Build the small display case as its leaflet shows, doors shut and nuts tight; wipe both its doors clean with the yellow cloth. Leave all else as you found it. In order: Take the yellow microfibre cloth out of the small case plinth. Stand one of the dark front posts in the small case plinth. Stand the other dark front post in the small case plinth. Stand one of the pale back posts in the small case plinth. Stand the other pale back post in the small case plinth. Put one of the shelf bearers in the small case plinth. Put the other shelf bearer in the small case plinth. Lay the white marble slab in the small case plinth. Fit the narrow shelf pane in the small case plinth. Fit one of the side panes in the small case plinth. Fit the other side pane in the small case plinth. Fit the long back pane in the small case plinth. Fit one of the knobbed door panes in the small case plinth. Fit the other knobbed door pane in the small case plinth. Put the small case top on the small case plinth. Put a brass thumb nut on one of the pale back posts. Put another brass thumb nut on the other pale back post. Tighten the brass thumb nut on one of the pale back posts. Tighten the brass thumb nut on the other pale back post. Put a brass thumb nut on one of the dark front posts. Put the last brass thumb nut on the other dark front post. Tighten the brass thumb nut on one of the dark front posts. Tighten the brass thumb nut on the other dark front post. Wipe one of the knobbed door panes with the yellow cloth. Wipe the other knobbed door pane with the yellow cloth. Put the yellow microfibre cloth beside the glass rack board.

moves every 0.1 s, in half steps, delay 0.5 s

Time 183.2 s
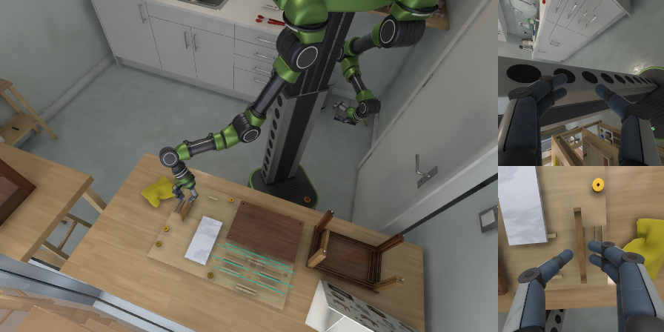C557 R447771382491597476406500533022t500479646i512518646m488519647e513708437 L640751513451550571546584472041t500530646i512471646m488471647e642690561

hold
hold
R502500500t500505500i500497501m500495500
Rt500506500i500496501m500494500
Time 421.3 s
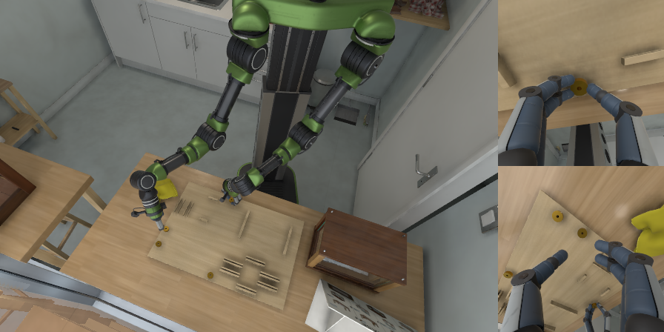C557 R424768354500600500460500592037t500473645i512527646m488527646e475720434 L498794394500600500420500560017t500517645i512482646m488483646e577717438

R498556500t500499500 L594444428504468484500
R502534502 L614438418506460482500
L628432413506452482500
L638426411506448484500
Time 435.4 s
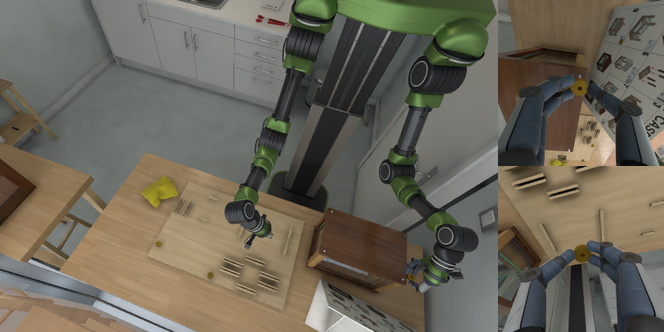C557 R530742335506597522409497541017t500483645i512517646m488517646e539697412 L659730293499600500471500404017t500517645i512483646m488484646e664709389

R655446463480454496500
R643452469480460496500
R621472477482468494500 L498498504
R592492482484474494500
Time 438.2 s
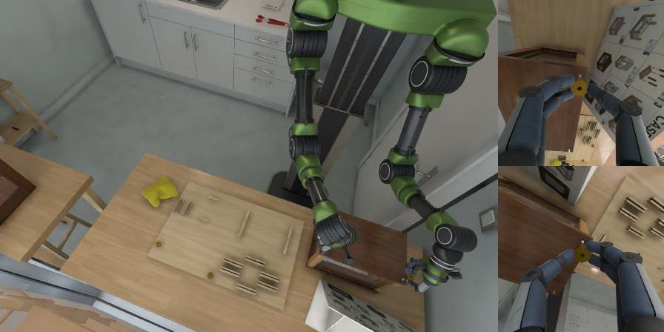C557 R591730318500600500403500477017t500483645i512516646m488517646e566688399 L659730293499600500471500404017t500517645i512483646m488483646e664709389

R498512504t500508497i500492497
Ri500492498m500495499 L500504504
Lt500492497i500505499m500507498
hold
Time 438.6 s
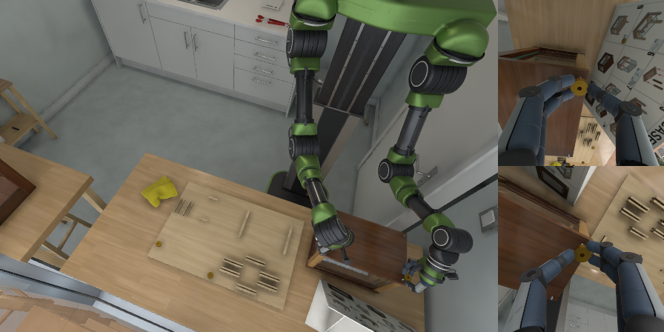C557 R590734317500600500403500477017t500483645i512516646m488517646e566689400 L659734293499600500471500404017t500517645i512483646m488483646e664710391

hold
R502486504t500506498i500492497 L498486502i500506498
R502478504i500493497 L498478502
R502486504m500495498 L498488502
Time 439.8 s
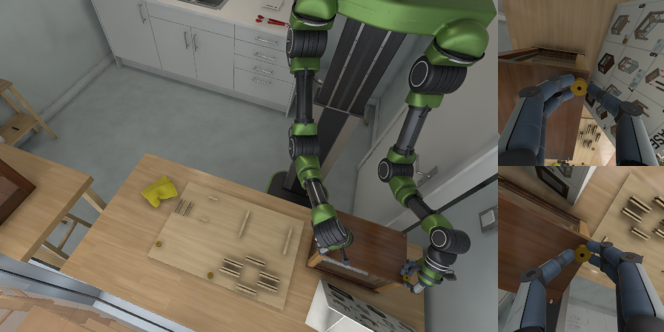C557 R591736318500600500403500477017t500483645i512516646m488517646e566689400 L659737293499600500471500404017t500517645i512482647m488483646e664710391

R498504502 L498502504
R496506502 L498506504
R498506502t500508497i500492497m500494497 L498506504
R498506504t500507498i500493498m500495498 L498506504
R498504504 L498504504
R498504504
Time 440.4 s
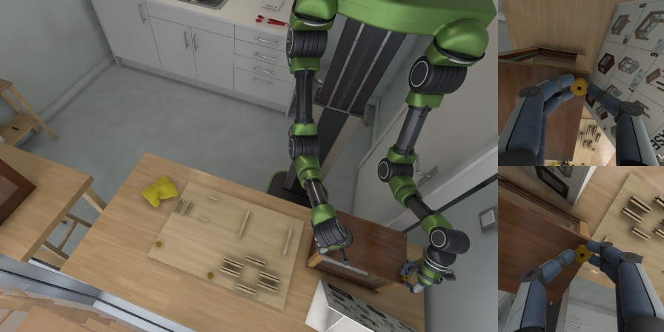C557 R591737318500600500403500477017t500483645i512516646m488517646e566689400 L659737293499600500471500404017t500517645i512482647m488483646e664710392

hold
L498500502
hold
hold
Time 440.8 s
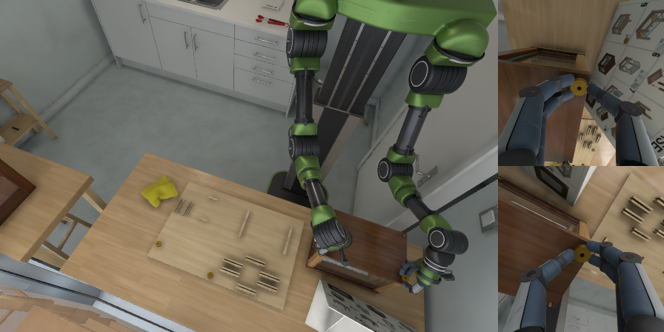C557 R591738317500600500403500477017t500483645i512516646m488517646e566689400 L659738293499600500471500404017t500517645i512482647m488483646e664710392

hold
R498504506
R498506506
hold
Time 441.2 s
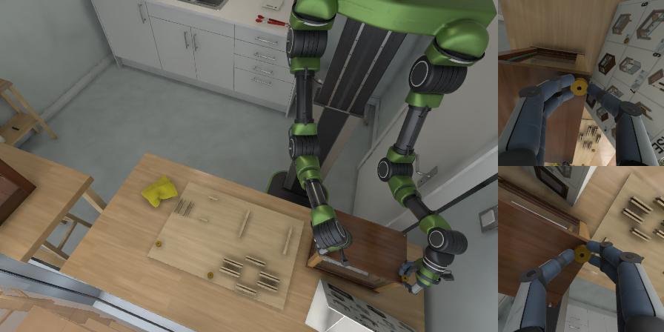C557 R591738317500600500403500477017t500482645i512516646m488517646e566689400 L659739293499600500471500404017t500517645i512482647m488483646e664711392

R500506506
hold
R500506508
hold
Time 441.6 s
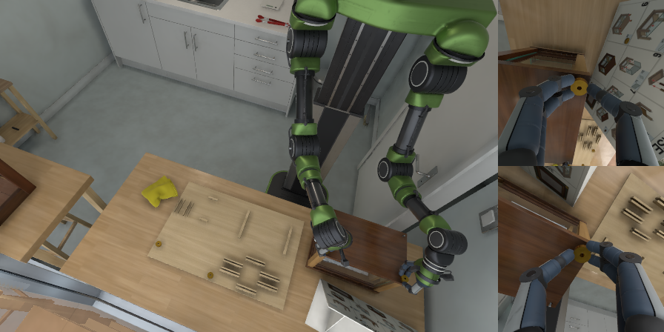C557 R591738317500600500403500477017t500482645i512516646m488517646e566689400 L659739293499600500471500404017t500517645i512482646m488483646e664711392

R498506510
hold
R498498506m500495499
R496498504t500506498i500493498
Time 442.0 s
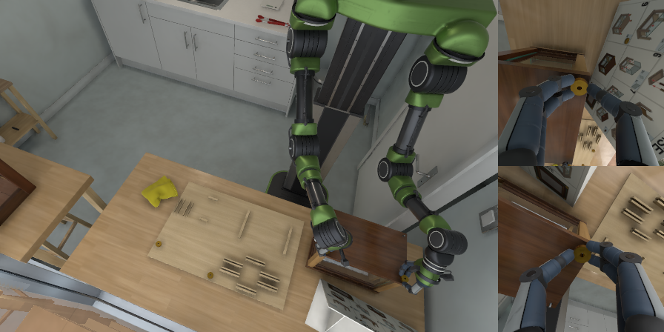C557 R591738317500600500403500477017t500483645i512516646m488517646e566689400 L659739293499600500471500404017t500517645i512482646m488483646e664710392

hold
R496500502i500494498m500496499
R498500502t500506498
Rt500505498
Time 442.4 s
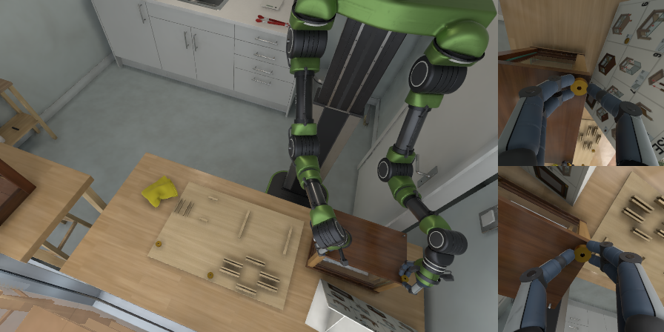C557 R591739318500600500403500477017t500483645i512517647m488517647e566690400 L659739293499600500471500404017t500517645i512482646m488483646e664711392

R500500504
hold
Rt500507498
Rt500508497i500493497m500495498
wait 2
R498498504500508500500t500511496i500490497m500491497 L500498504500508498500t500490497i500508498m500509497
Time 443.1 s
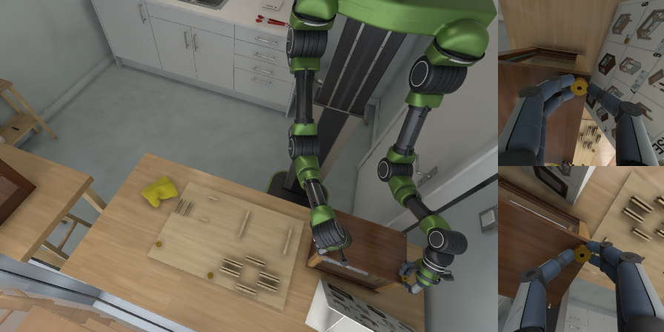C557 R591739318500600500403500477017t500482645i512516646m488517647e566689400 L659739293499600500471500404017t500517645i512482646m488483646e664711392

R496498502500522500500t500513495i500488496m500490496 L500500506500522498500t500490496i500508497
R496498502498560500500t500514495i500487496m500489496 L502500506500560498500
R496500504498600500500i500488496 L502500506500600498500
R498500504498630500500i500489496 L502500506500630500500
R498498504500644498500t500514495i500490496m500491497 L500498504500646500500t500488495
R498498504498650498500 L500498502500650502500t500486495i500508498m500508497
R498498504498644498500t500510496i500493497m500494498 L500498502500646502500t500489496i500506498m500506497
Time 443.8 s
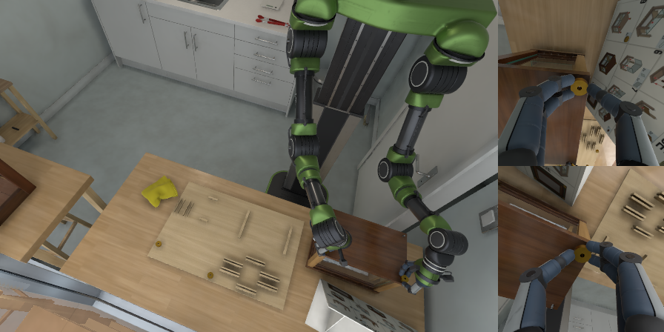C557 R591739318500600500401500484016t500483645i512516646m488517646e566690401 L659739293500600500465500406016t500517645i512483646m488484646e664710392

R500498504496612498500t500504499i500498499m500498499 L500498502500614504500t500497499i500502499m500502499
R500498504496572498500t500499500i500501500m500501500 L502498502500572502500t500501500i500499500m500499500
R500498504498530500500t500498500i500502500m500502500 L502498502500530502500t500503500i500498500m500499500
R500498504500496500500t500497500i500503500m500503500 L500498502500494500500t500504500i500497500m500497500
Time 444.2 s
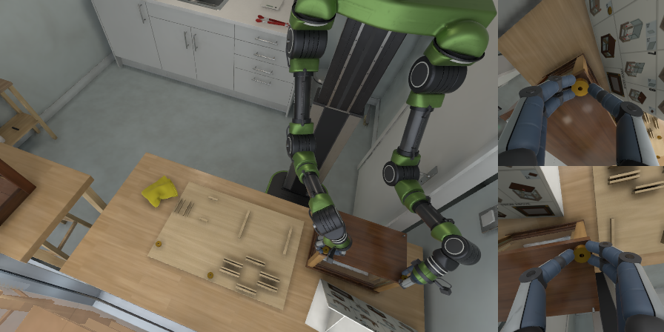C557 R590739317499600501414499550016t500482645i512515646m488516646e566698410 L659739293502600500413502450016t500518645i512484646m488485646e667708387

R500500504500446502500t500497500i500504500m500504500 L500498502500446500500t500504500i500496500m500497500
R498500504500402502500 L500498502500402500500i500498500m500497500
R498498502498370500500i500503500 L498498504500370500500i500498500m500496500
R498496502498356498500t500499500i500502500m500502500 L498498504500356500500
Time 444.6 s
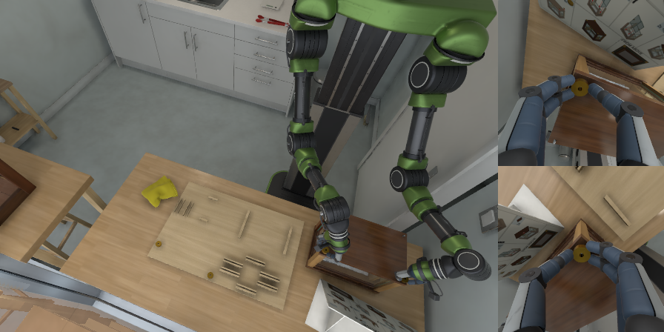C557 R590739318501600500456500590019t500481645i512516646m488517646e569703417 L659739294500600499400500507019t500519645i512482646m488483646e669702377

R498496500500352498500t500499500i500502500 L496498504498352502500i500498500
R500496500500356498500t500504500i500497501m500497501 L498496502496358502500t500497501i500503501m500503501
R502496500500388496500t500505500 L496496502496390500500t500496501
R502496502500428496500t500505500i500496500m500496500 L498496500496430500500t500496500i500504500
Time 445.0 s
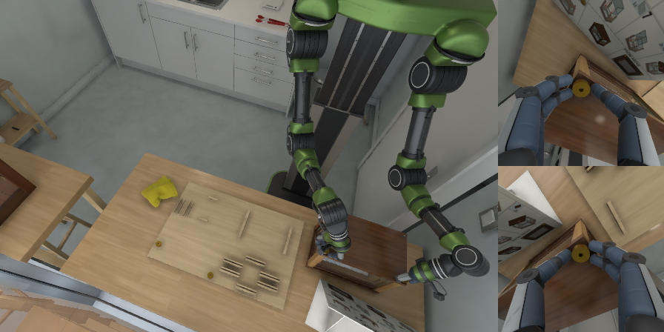C557 R590740318499600501431499572026t500477645i512520646m488521646e568702416 L659739293501600500403501476026t500523645i512479646m488480646e669704380

R500496504500472498500t500502499i500498499m500498499 L498496502496472500500t500499500i500501500m500501500
R498496504500506500500t500508497i500494498m500494498 L498498504498506500500t500493497i500506498m500505498
R498498504500554500500t500514494i500490496m500489496 L498498506500554498500t500486495i500511497m500511497
R498498504500598500500t500518492i500487495m500486495 L498498506500598498500t500483493i500513495m500513495
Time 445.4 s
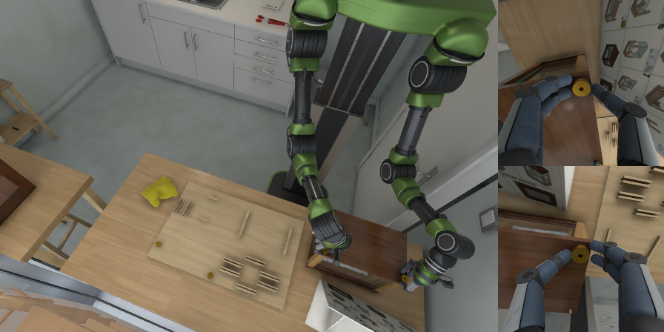C557 R590740318499600500400499501025t500479645i512521647m488521647e566695406 L659739294500600501450501414026t500522646i512479647m488479646e666709390

R498498504500630500500 L500498504500630500500t500482493i500512496m500512496
R498496506500646498500t500518492i500489496m500486495 L500496504500644500500t500482492i500512495
R498496506498650498500 L500496504500650502500t500483493i500511496
R500496506498646498500t500514494i500492497m500490496 L500496502500646502500t500487495i500508497m500508497
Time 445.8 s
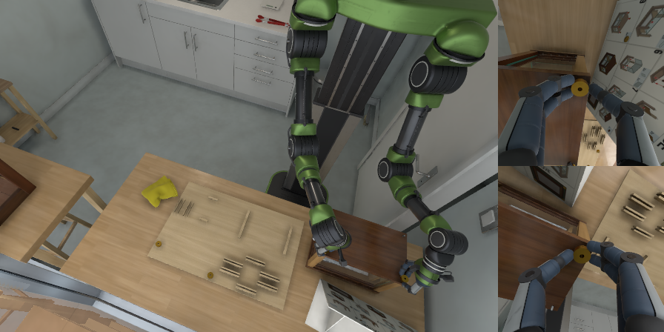C557 R590739318500600500401500484018t500482645i512516646m488518646e566690401 L659739293500600500464500407019t500519645i512483646m488482646e664711393

R500496506496614498500t500505498i500497499m500497499 L500496502500614502500t500496499i500503499m500503499
R502494506496574498500t500499500i500501500m500501500 L500496502500574502500t500501500i500499500m500499500
R502496504496538500500t500499500i500503500m500503500 L500496502500538502500t500502500i500498500m500498500
Rt500498500i500504500m500504500 Lt500503500i500497500m500497500
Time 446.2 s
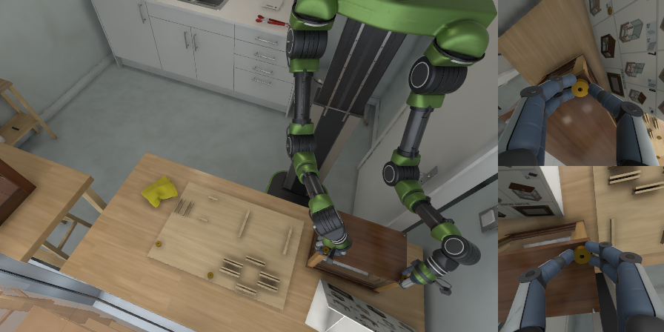C557 R590740317499600501414499550015t500483644i512514645m488516646e566698410 L659740293502600500413501450016t500518644i512485646m488484646e667708387

Lt500503500i500497500m500497500
hold
Li500497500m500498500
Lt500501500i500497500m500498500
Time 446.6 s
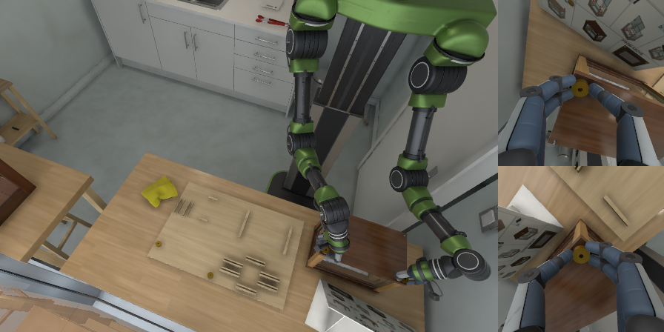C557 R590739318500600500457500590019t500480645i512515645m488517646e569703417 L659739293501600499400501507019t500519645i512483646m488483646e669702378

R498498504500496500500 L498496504500496500500m500498500
R498498504500488500500 L500496504500490500500t500501500
R498498504500460500500t500499500i500502500m500502500 L500498504500462500500i500499501
R498498504500420500500t500498500i500503501 L500498504500420500500
R498498504500384500500t500498501m500502501 L498500504500382500500
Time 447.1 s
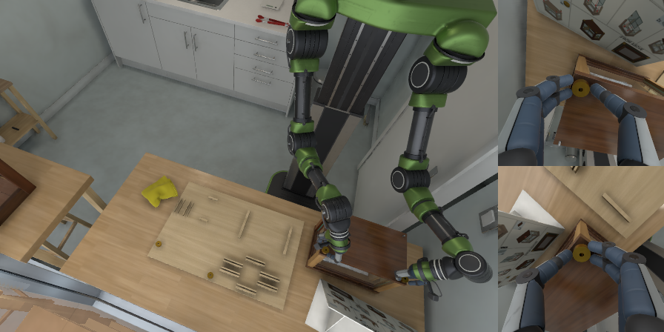C557 R590739318500600500461500592024t500479645i512519645m488520646e569703418 L659739293500600499401500512026t500523645i512480646m488479646e669701376

R498498502500362498500t500498501i500503501 L498498504498362500500
R500498500500354498500 L496496504498354500500
R500496500500350498500 L498496502496352500500
R500494500500370496500t500505500i500496501m500495500 L496496502496372502500t500496501i500506500m500504501
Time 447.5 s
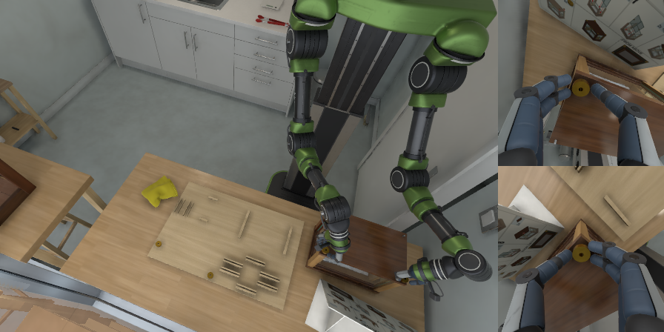C557 R590739318500600500450500587025t500478645i512520645m488521646e569703417 L659739293500600500400500501029t500523645i512477647m488478646e669702377

R502494502500406496500m500494500 L498496500496408502500
Rt500505500i500495500m500494500 Lt500496500i500506499m500505500
R500498504500488498500t500502499i500498499m500498499 L498496502498486500500t500497499m500503499
R498498504500530500500t500509496i500494497m500494497 L498498504498530498500t500491497i500507498m500507498
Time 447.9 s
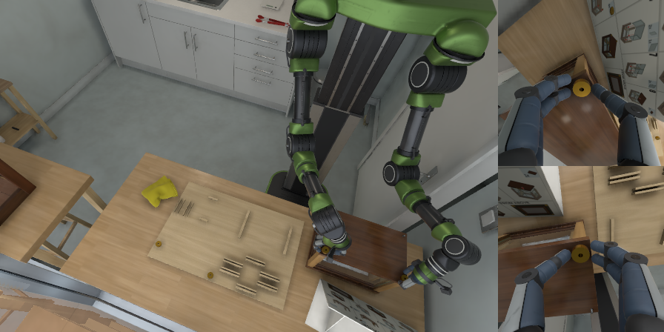C557 R590740318499600500405499530030t500476646i512522646m488523647e566698410 L659739294501600501427502432029t500524645i512477647m488478646e667708387

R498498504500578500500t500511495i500492497m500491496 L498498506500578498500t500490497i500508498m500507498
R498498504500618500500t500507498i500496499m500494498 L500498504500618498500t500489496i500509497m500508497
R498496504500640500500t500509497i500495499m500492498 L500498504500640500500t500488496
R498496504500648498500t500513495i500493497m500490496 L500498504500648500500t500487495i500508497m500507497
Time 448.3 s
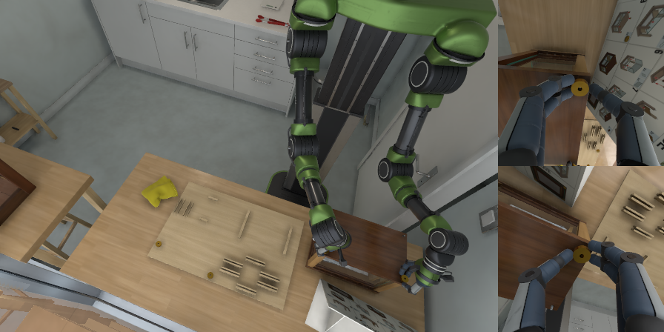C557 R590739318500600500402500480021t500480646i512518647m488518647e566690401 L659739293500600500468500405021t500520646i512482647m488482647e664711392

R500496506498650498500t500516494i500491497m500489496 L500496504500650502500i500509497m500508498
R500496504496630498500t500508497i500496498m500495498 L500496504500630502500t500493498i500504499m500504499
R500496504496594500500t500499500i500501500m500501500 L500496504502594504500t500501500i500500501m500501500
Rt500498500i500502500m500503500 Lt500502500i500498500m500499500
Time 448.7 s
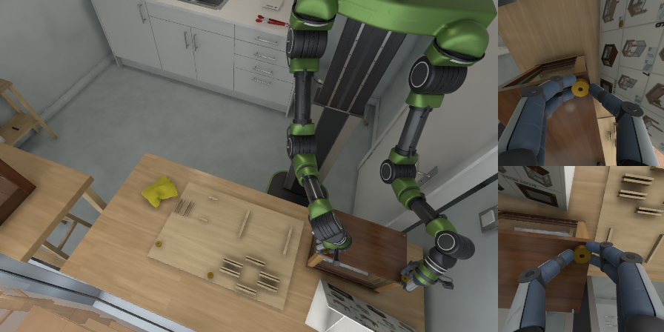C557 R590740317499600500402499522018t500482645i512516645m488517646e566695406 L659739293501600500432501427017t500519645i512485646m488484646e666710390

R502496504498514500500t500497500i500503500m500504500 L500496502502514502500t500503500i500497500m500497500
R500498504498472500500i500503500 L500498502500470500500t500503500i500496499m500496500
R500498504500422500500t500498500 L500498502500422498500t500503500
R496498502500384502500t500499500i500502500 L498498504500384498500i500496500m500497500
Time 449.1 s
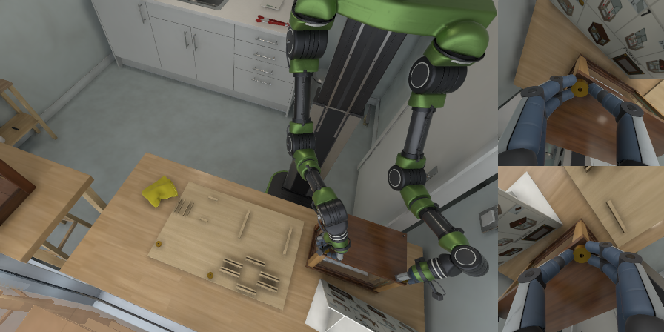C557 R590740317500600501446499584017t500481645i512515645m488516646e568702415 L659739293501600499400501495017t500519645i512485646m488484646e668704380

R498498502500362500500i500502500m500502500 L496496504498362500500
R498498500498354498500i500503501m500502501 L496496504498354502500m500498500
R500496500498350496500t500499501 L498498502496352502500
R500496500500370496500t500503501i500497501m500497501 L498496502496372502500t500496500i500504500m500504500
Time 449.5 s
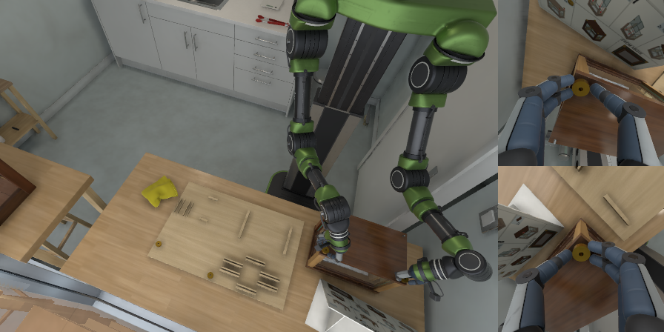C557 R590739318500600500450500587024t500478645i512519645m488520646e569703417 L659739293500600500400500500024t500522645i512481646m488481646e669702377

R502496502500408496500t500504500m500495500 L498496500496408500500
Rt500505500i500496500m500495500 Lt500496500i500504500
R500496504500488498500t500503499m500498499 L498498502498488500500t500496500i500504500m500504500
R498498504500530500500t500510496i500493497m500493497 L498498506498530500500t500495498i500504499m500504499
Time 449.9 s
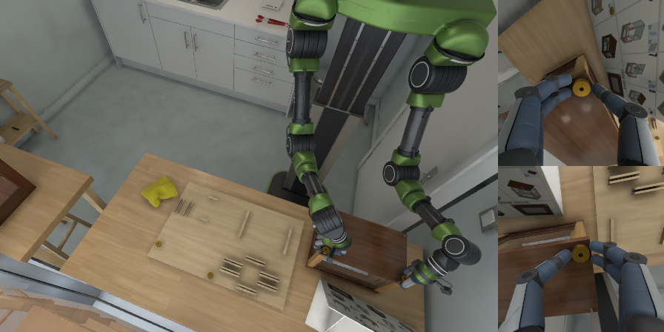C557 R590740318499600500405499530027t500477645i512521646m488522646e566698410 L659739294501600501427502432029t500524645i512478646m488478646e667708387

R498498504500578500500t500514494i500490496m500489496 L498498506500578498500t500487494i500510496m500511496
R498498504500616500500t500511496i500493497m500491497 L498498504500616498500t500481491i500514494m500514494
R498496504500638500500t500513496i500492498m500490497 L498498504500640500500
R498496504500648500500t500515494i500490497m500489496 L500496504500648502500t500480491i500513495m500513495
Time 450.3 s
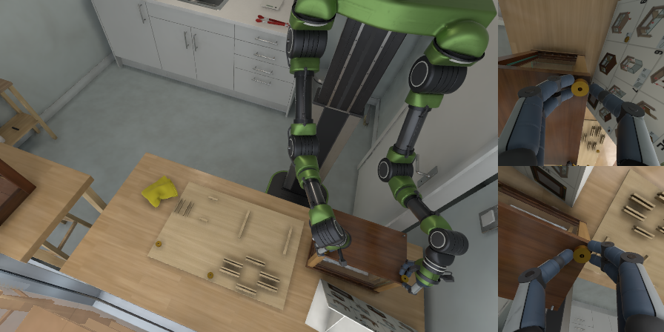C557 R590739318500600500402500481020t500481646i512518647m488518647e566690401 L659739293500600500468500405021t500520645i512482646m488482646e664710392

R498496506498650500500t500517492i500489496m500487495 L500496504500652502500i500514495m500514495
R500496504496630498500t500509497i500495498m500494498 L500496504500632502500t500490497i500507498m500507498
R500496504496594498500t500500501i500501500m500501500 L500494504500594502500t500501500i500499500m500501500
R500496504496554498500t500499500i500502500m500502500 L500494504502554502500t500502500i500498500m500499500
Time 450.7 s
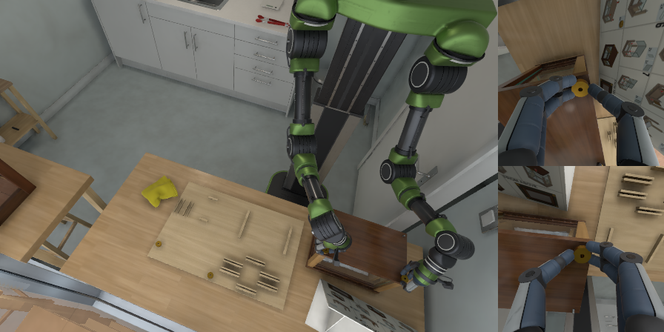C557 R590740317500600500402499522017t500482644i512516645m488517646e566695406 L659740293501600500432501426016t500518644i512485645m488485645e666710390

R500496504498526500500t500498500i500503500m500503500 L500496502502526502500t500502500i500497500m500497500
Rt500497499i500503500m500503500 Lt500502500
Ri500503500m500503500
hold
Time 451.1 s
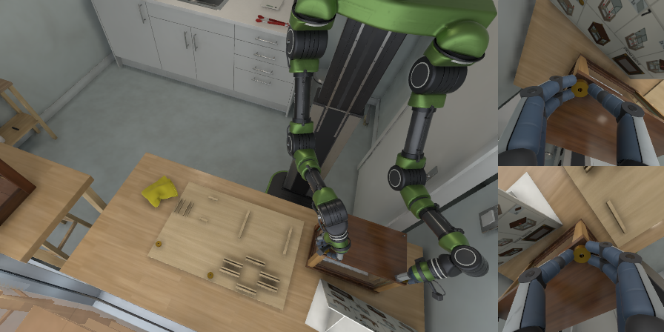C557 R590740317500600501446499584017t500482645i512515646m488516646e568702415 L659740293501600499400501495016t500518644i512485645m488484646e668704380

Rt500499500i500502500m500502500
Rt500499501i500502501 Li500498500m500498500
R500498502500492500500t500499501i500502501m500502501 L498498504500492500500i500497500m500497500
R500498504500478500500t500499501 L498498504498478500500t500501501i500497501m500497501
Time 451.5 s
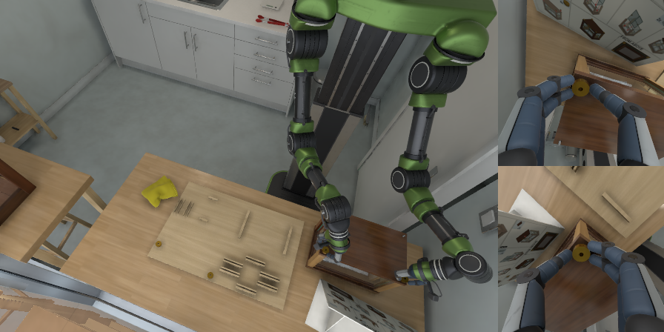C557 R590739318500600500460500592024t500479645i512519646m488520646e569703418 L659739293500600500401500512022t500521644i512482646m488482646e669701376

R498498504500440500500t500499500i500501500 L498498504498440500500t500502501i500497501m500497501
R498498504500400500500i500501500 L500498504500400498500
R498498502500370500500 L498498504500370500500
R500498500498356498500 L498496504498356500500
R498498500498352498500 L498496504496352500500
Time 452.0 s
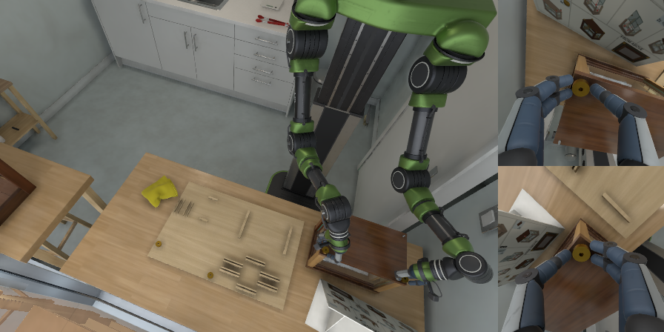C557 R590739318500600500459500591028t500477645i512522647m488522646e569703417 L659739293500600500401500510025t500522644i512480646m488480646e669701376

R500496500498356496500t500504500i500496500m500495500 L498496502496358500500t500496500i500504500m500505500
R500494502500388496500t500505500i500495500 L496496502496390502500t500495500i500505500
R502494502500428496500i500495500m500494500 L496496500496430502500i500505500m500505500
R500496504500470498500t500505500i500496500m500496500 L498498502496472500500t500499500i500501500m500501500
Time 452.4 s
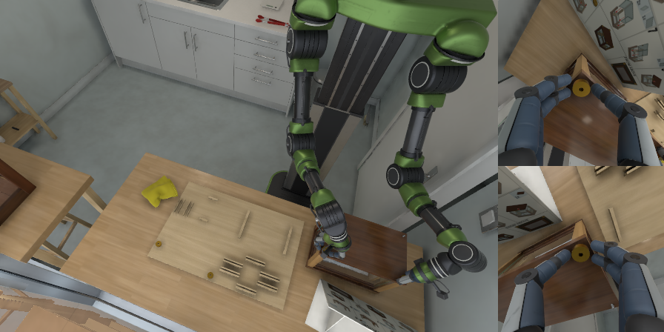C557 R590740318499600501418499558030t500476645i512523647m488523647e567701414 L659739293501600501409501458029t500523645i512478647m488478647e668705382

R500498504500506500500t500506498i500496498m500496498 L498498504498506500500t500495498i500503499m500504499
R498498504500556500500t500512495i500492497m500491496 L498498506500554498500t500489495i500508497m500509496
R498498504500600500500t500513494i500491496m500489495 L500498504502598498500t500492496i500506497m500507497
R498498504500630500500 L500498504500630498500t500490496i500506497m500507497
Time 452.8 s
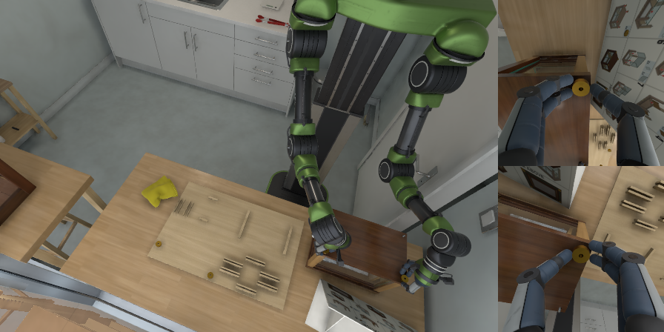C557 R590739318500600500401500488023t500479645i512519647m488519647e566692403 L659739293500600501461501408022t500520645i512481647m488481647e665710391

R498496506500644500500t500515494i500490497m500488496 L500496504500646500500t500487495i500508497m500509497
R500496506500650498500t500517492i500489496m500487495 L500496504500650502500t500481492i500511496m500512495
R500496506498644498500t500513495i500492497m500490497 L500496502500646502500t500484494i500510497m500510496
R500496504496612498500t500505498i500498499m500497499 L500494502500614504500t500495498i500503499m500503499
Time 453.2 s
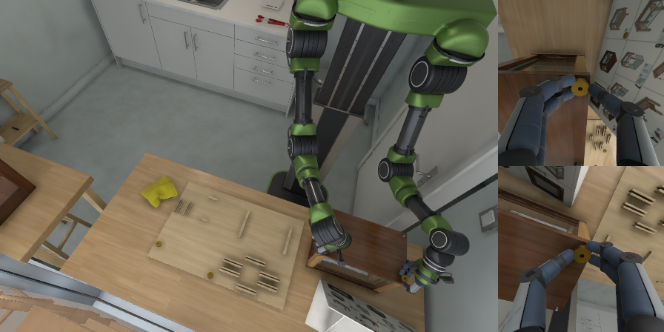C557 R590740317500600500400500495017t500482645i512516646m488517646e566691402 L659739293500600500454500411017t500518644i512484646m488484646e665711392

R502496504496572500500t500499500i500501500m500501500 L500494502500574504500t500502500i500499500m500499500
R502496504496530500500t500498500i500503500m500503500 L500494502500530502500t500503500i500497500m500498500
R502496504498496500500t500497500i500504500m500504500 L500496502500496500500t500503500m500497500
R500498504500448500500 L500498504502446500500i500498500m500498500
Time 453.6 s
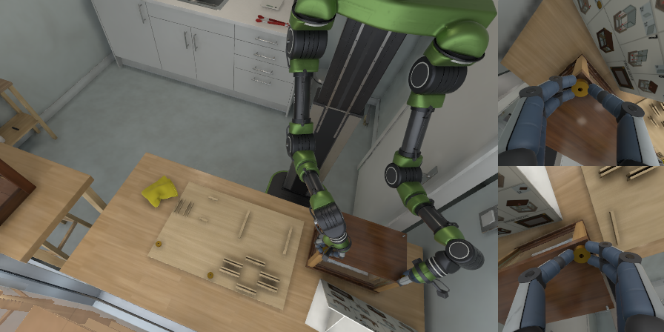C557 R590740317499600501426499567016t500482644i512514645m488515646e567700412 L659740293502600500405502469016t500518644i512485645m488485645e668706384

R498498504500402500500 L498498504500402500500
R496498502500370500500i500502500m500502500 L498498504500370500500
R498496500498356500500 L498498504498356500500
R498496500498352498500t500499501i500502501 L498498504498352502500
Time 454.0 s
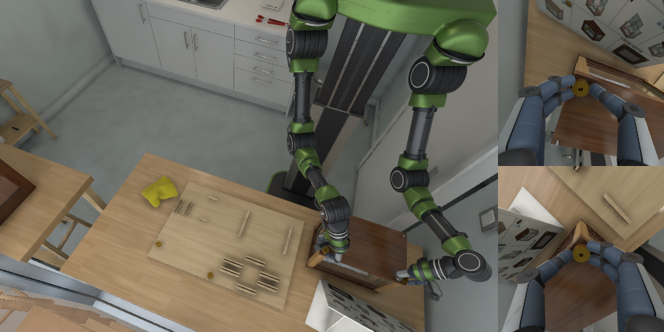C557 R590739318500600500457500590021t500480645i512517646m488518646e569703417 L659739293500600499400500508021t500521644i512483645m488483646e669702377

R500496500500356498500t500502501i500498501m500497501 L498496502496358502500t500499501i500501501m500502501
R500496502500388496500t500503501i500497501 L496496502496390502500t500503501i500502501m500503501
R502496502500428496500t500504500i500496500m500496500 L496496500496430500500t500503501
R502498504500470498500t500501500i500499500m500499500 L498496502496472500500t500498500i500501500m500501500
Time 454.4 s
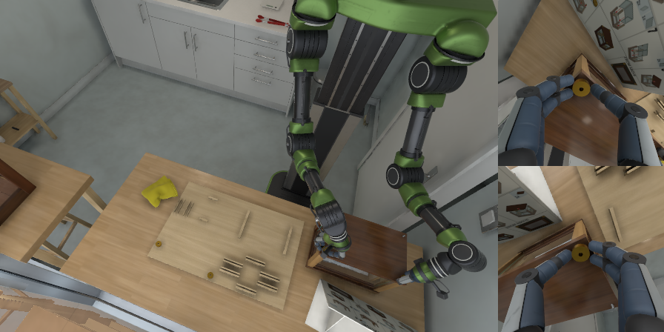C557 R590740318499600501418499557025t500478645i512520646m488521646e567701414 L659739293501600501410502457024t500522644i512481645m488481646e668705383

R500498504500506500500t500506498i500496499m500496499 L498498504498506500500t500488497i500507498m500508497
R498498504500554500500t500512495i500492497m500491497 L498498504500554498500t500478491i500514494m500516493
R498498504500600500500t500510496i500493497m500492497 L498498504500598498500t500475488i500519492m500520491
R498498504500630500500m500492497 L500498504500630500500t500482492i500513494m500514494
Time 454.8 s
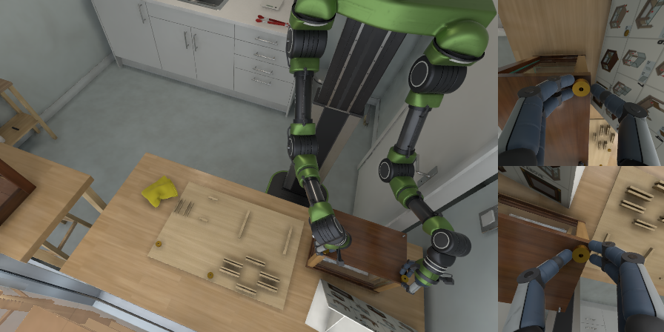C557 R590739318500600500401499488023t500479646i512519647m488519647e566692403 L659739293500600501461501408024t500523645i512482646m488483647e665710391

R498496504500646498500t500511496i500493498m500491497 L500496504500646500500t500484494i500513495m500513495
R500496506498650498500t500515494i500492497m500489496 L500496502500650502500t500481492i500516494m500515494
R500496504498646498500t500512496i500493498m500491497 L500496502500646502500t500484493i500513495m500513495
R500496504496612498500t500504498i500498499m500498499 L500494502500614504500t500494498i500504499m500504499
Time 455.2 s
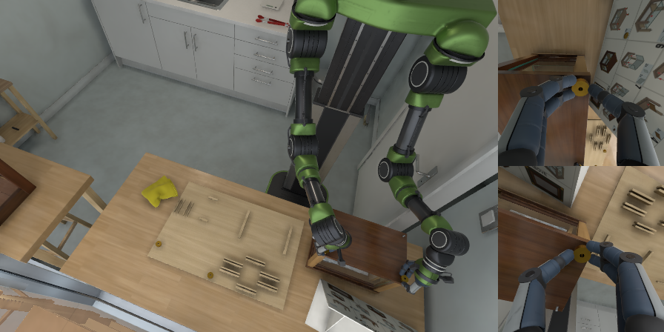C557 R590740318500600500400500495017t500482645i512516646m488517646e566691402 L659739293501600500454500411016t500518644i512485645m488485646e665711392

R500496504496574498500t500499500i500501500m500502500 L500494502500574502500t500501500i500499500m500499500
R502496504496538500500t500498500i500503500m500503500 L500496502500538502500t500502500i500498500m500498500
Rt500497500i500504500m500504500 Lt500502500i500498500m500498500
hold
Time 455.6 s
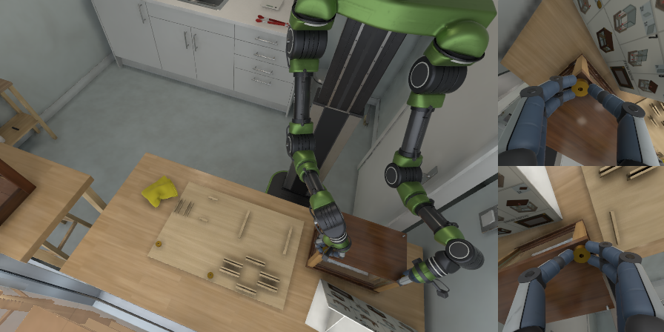C557 R590740318499600501426499567016t500482645i512515645m488516646e567700412 L659740293502600500405502469015t500518643i512485645m488486645e668706384

hold
Ri500502500m500502500
Rt500499500i500503500m500502500
R498498504500496500500t500499501i500503501 L498496502500496500500
